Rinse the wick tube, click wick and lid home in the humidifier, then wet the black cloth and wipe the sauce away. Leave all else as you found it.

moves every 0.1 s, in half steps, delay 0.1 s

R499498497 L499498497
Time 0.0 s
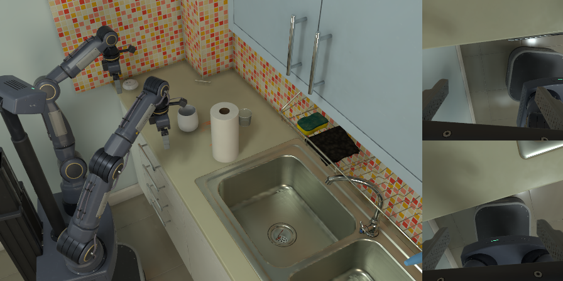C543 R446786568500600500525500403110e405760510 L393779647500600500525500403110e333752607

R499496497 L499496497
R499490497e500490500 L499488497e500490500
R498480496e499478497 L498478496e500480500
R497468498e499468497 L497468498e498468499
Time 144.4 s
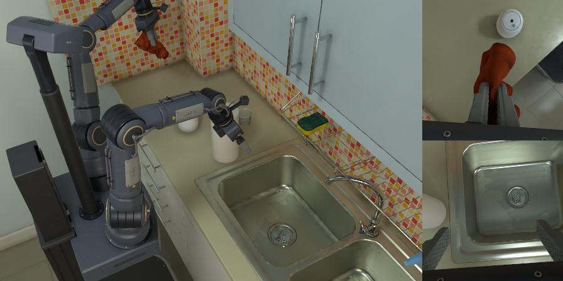C543 R517761530538591518544500410109e437686470 L437739657516599496463502407009e380696600

B500442499
R497500501 B500435500
B500433500
B500428499
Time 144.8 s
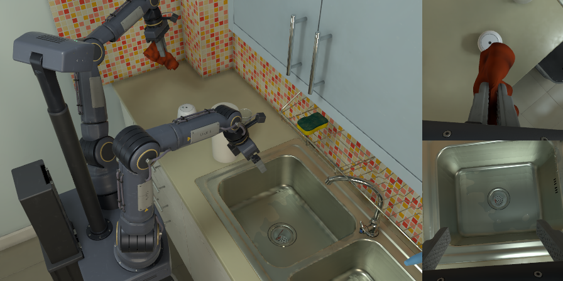C543 R528761508538591518544500410109e448686449 L449739635516599496463502407009e391697579

B500428499
B501427500
B501430500
B500432499
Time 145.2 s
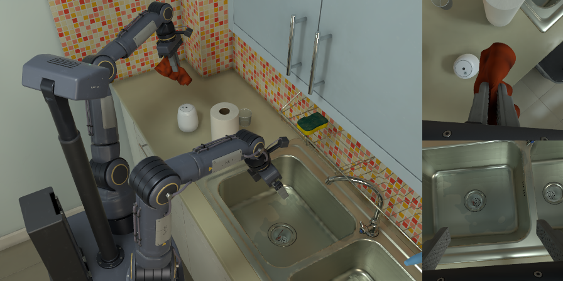C543 R541761480537591519544500410109e461686423 L463739607515599496462502407009e404697553

B500436499
B500443499
B500448500
B500456500
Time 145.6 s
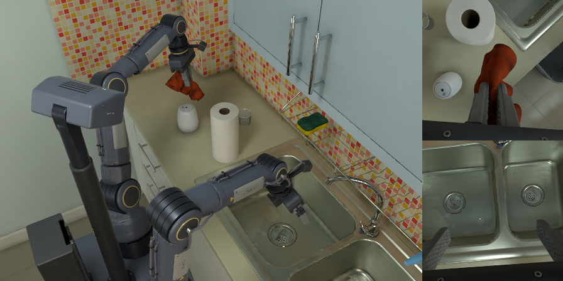C543 R553761457537591518544500410109e473686399 L474739584515599496462502407009e417697529

B500466500
B500474500
B500484500
hold
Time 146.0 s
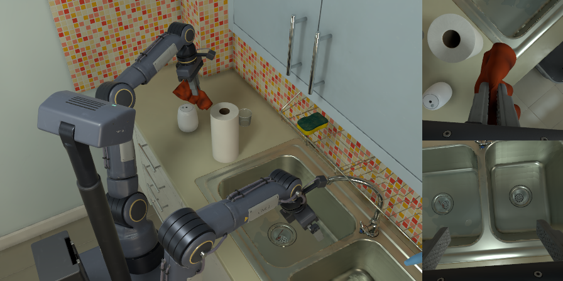C543 R559761445537591519544500410109e480686385 L480738572515599496462502407009e423697515

hold
hold
hold
hold
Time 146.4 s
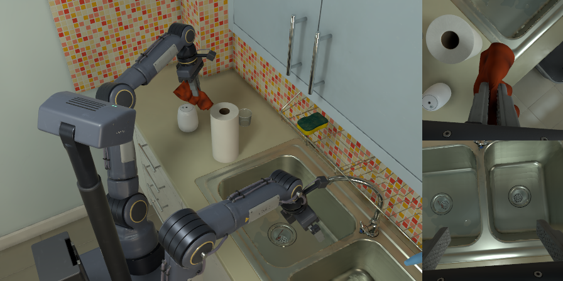C543 R559761445538591518544500410109e481686384 L480739572515599495462502407009e424697514

hold
hold
hold
R499500494501498498500 L512498486502494497500
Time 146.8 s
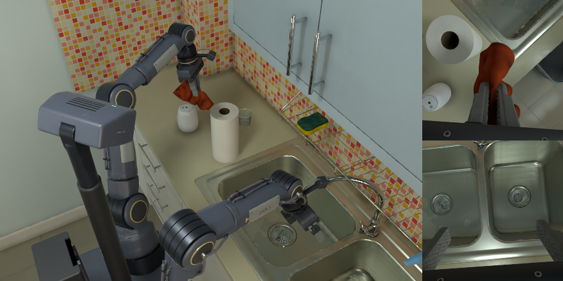C543 R559761445538591518544500410109e481686384 L481739572515599496462502407009e424697514

R498500489503496495500 L529496471504490491500
R497502479505494492500 L553494448508482484500
R498504475508492491500 L572492430510474478500
R497506472509492489500 L585492417510470473500
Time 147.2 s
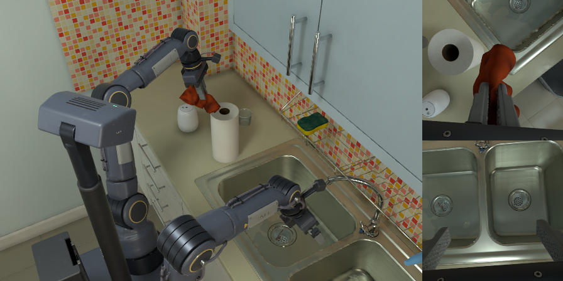C543 R559762442541589522547500412109e480686380 L489739565523597501472508404009e422695510

R497506472509490487500 L591492416508468469500
R495506471509490487500 L593492412506468468500
R495504471509490487500 L592492414505468467500
R495504471509492487500 L592492414505470467500
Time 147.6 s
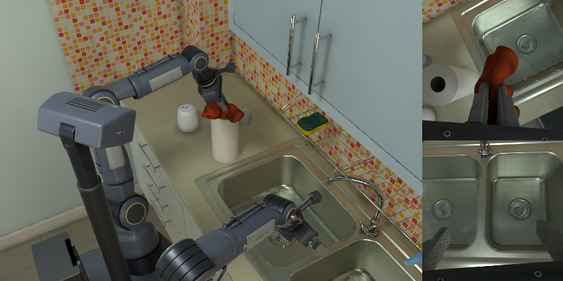C543 R558763437546583531553502415109e480688367 L508737547541590513496516401009e416692502

R494506472509492487500 L591490416503470466500
R497506472509490487500 L592490414502472463500
R496504473509490487500 L589490415501474462500
R495504475507492486500 L590490413499474461500
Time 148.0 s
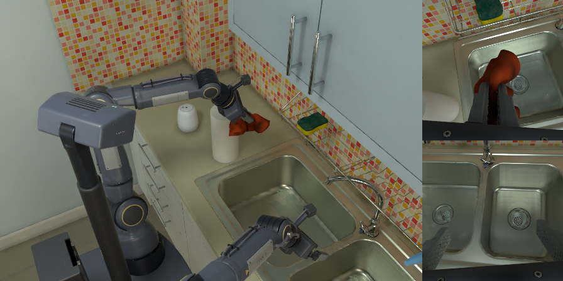C543 R558764431552576539559501419109e483693351 L527736530558578525520517403009e415691501

R494502480506494487500 L590490413496474462500
R497502486 L588490416496476462500
R497500493502498497500 L579490423495480463500
L561492439495486471500
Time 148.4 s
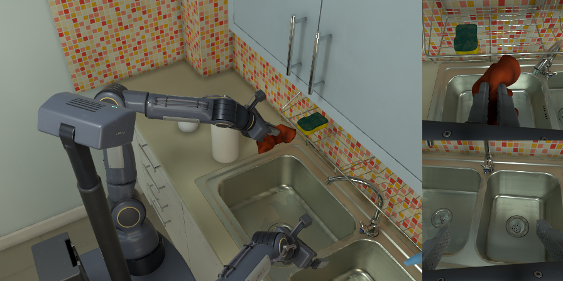C543 R558765428555571543562500422109e483698341 L545734512571561535539507408009e425691503

R498498499500500500500 L537494462496490481500
L515494484498494489500
R497498501
hold
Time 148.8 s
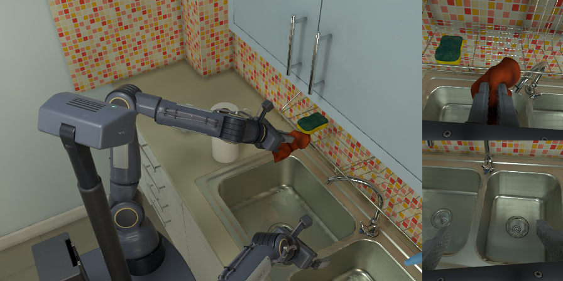C543 R558765428555571544562500422109e483698340 L553733505576553538545500410009e433692502

hold
hold
hold
L496498502
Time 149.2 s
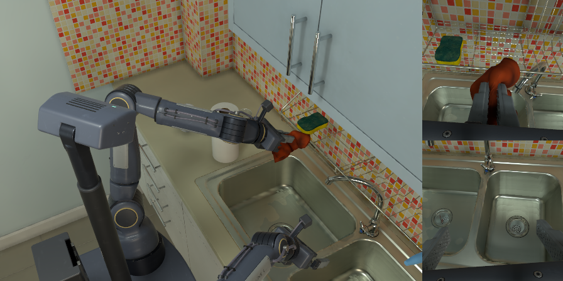C543 R557765428555571544562500422109e483698341 L553733505576553538545500410009e433692502

L495500504
hold
hold
hold
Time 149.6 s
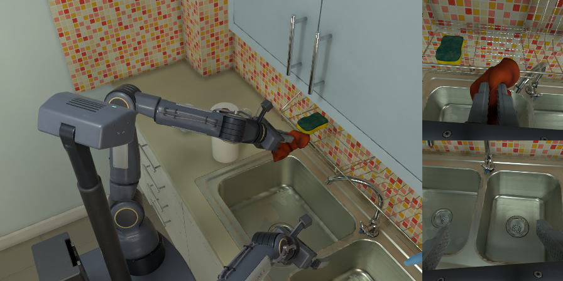C543 R557765428555571544562500422109e483698341 L553734506576553538545500410009e433692502

hold
L509498508
L527496517
L554498530
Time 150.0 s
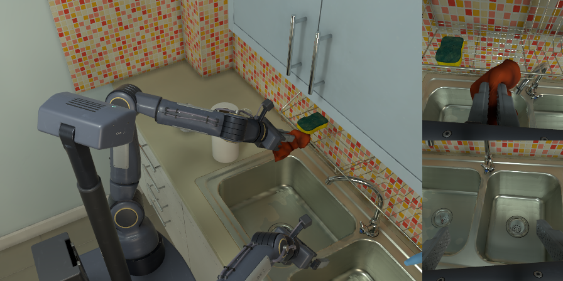C543 R557765428555571544562500422109e483698341 L554733507576553538545500411009e433692502

L577498543
L592498553
L595500555e589540525
L590508552497500501500
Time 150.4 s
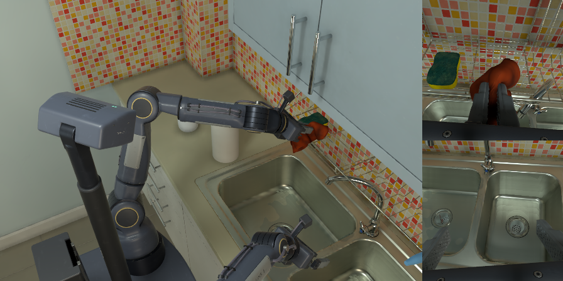C543 R558765428555571544562500422109e483698341 L571734516575554538545500411009e447696505

L584520547497500505500
L572534540493500510500
L560550532492500516500
L546560525491500518500
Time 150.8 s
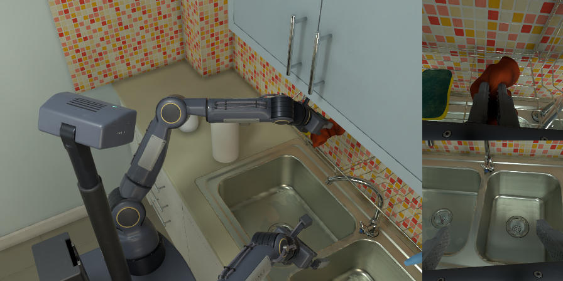C543 R557765428555571544562500422109e483698340 L588739525572560536545500410009e465706509

L531562515491500518500
L516562508489498517500
L507560504490498515500
L499552502493500514500
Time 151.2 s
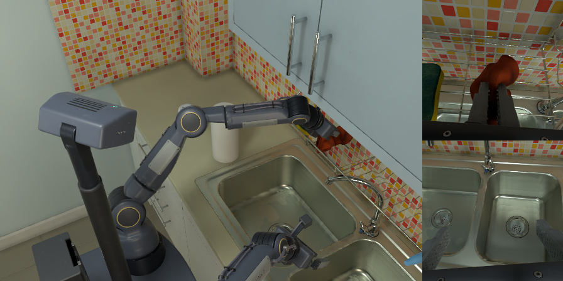C543 R558765428555571544562500422109e483698340 L595753528563571531545499411009e478717509

L494548498494500513500
L494530498496500507500
L496512499498500503540
L496502499499500502540
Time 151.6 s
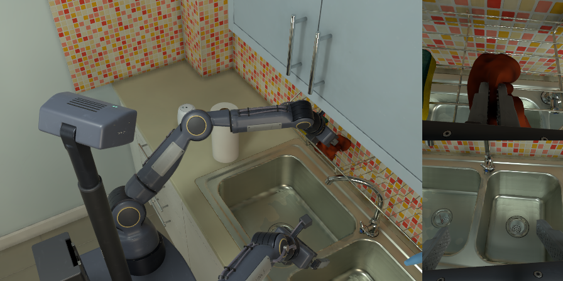C543 R558765428555571544562500422109e483698340 L594761528558576529544500410009e482721510

L497500498500500500540
L497498501500500500540
L497498501500498500540
L497498501500498500532
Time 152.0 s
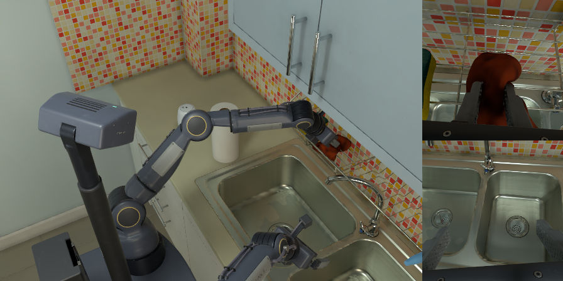C543 R558765428555571544562500422109e483698340 L594761528557577528544500410035e482721510

hold
L497498501
hold
L495490497499500497500
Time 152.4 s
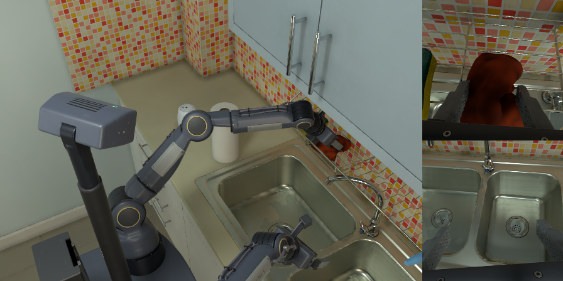C543 R558765428555571544562500422109e483698340 L594761528557577529545500411059e482721510

L491478496501500496500
L484458495503500492500
L479442491507500490500
L468436484508500488500e455458504
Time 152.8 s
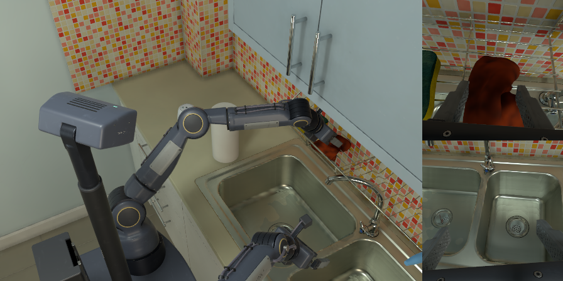C543 R558765428555571544562500422109e483698340 L593756527560574530545500411059e480718510

Re503502499 L453440477506502487500e439452506
L431448467506502487500e420440503
L412460459505500489500
L400474452503500492500
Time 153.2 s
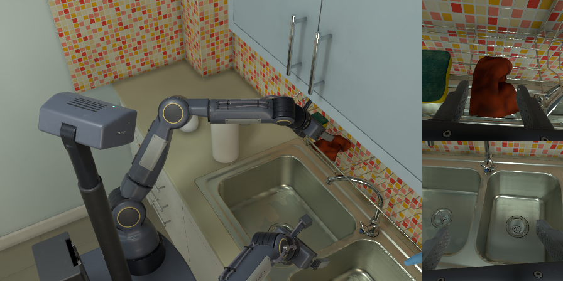C543 R558765428555571544562500422109e484699340 L582744522567567533544500410059e467708510

L397486450502500497500
L393494447
L393498447
L396500447
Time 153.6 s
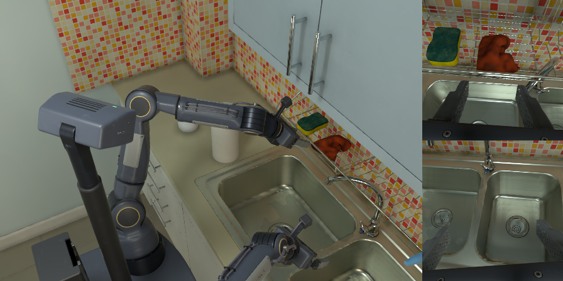C543 R557765428555571544562500422109e484698340 L560742512569564534544500410059e446696507

L403500451
L429500466
L455498478
L477498487
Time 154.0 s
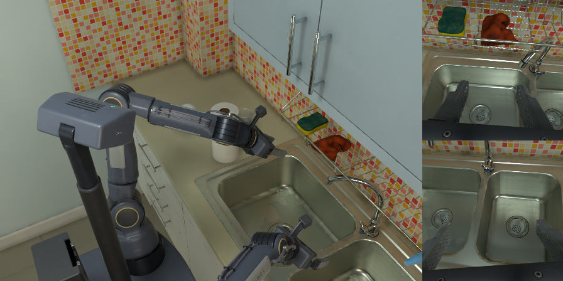C543 R557765428555571544562500422109e484698340 L543742503569564534544500410059e429691503

hold
L498500499
hold
hold
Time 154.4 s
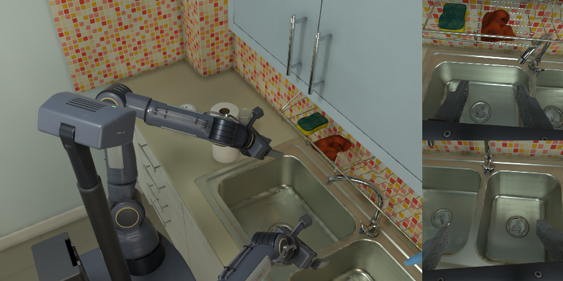C543 R557765428555571544562500422109e484698340 L541742502569564534544500410059e426691502

hold
hold
hold
hold
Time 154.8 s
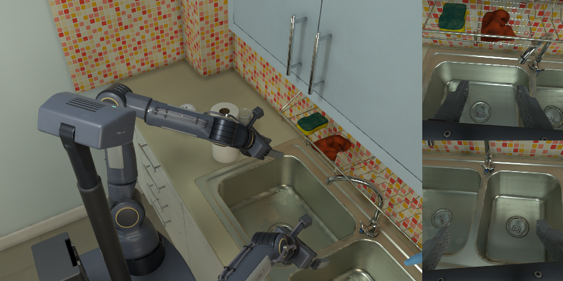C543 R557765428555571544562500422109e484698340 L541742502568565534544500410059e426691502

hold
hold
hold
hold
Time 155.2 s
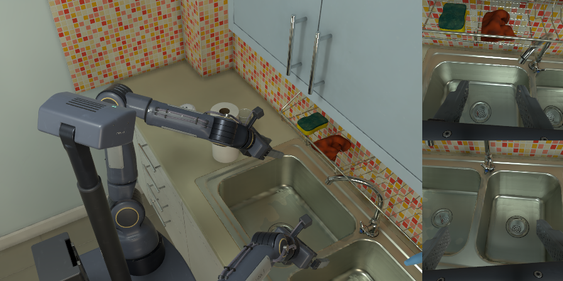C543 R557765428555571544562500422109e484698340 L541742502568565534544500410059e426691502

hold
hold
hold
hold
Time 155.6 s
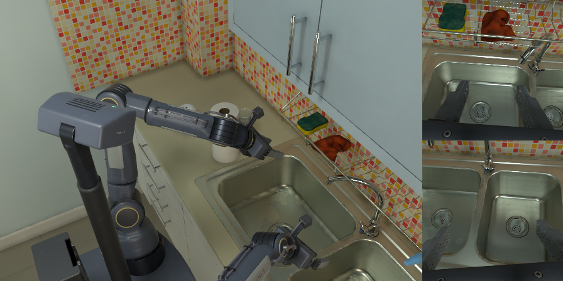C543 R557765428555571544562500422109e484698340 L541742502568565534544500410059e426691502

hold
hold
hold
hold
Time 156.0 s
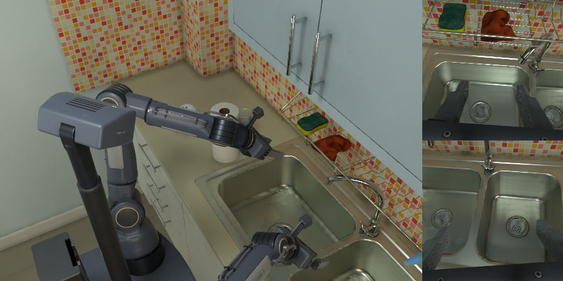C543 R557765428555571544562500422109e484698340 L541742502568565534544500410059e426691502

done
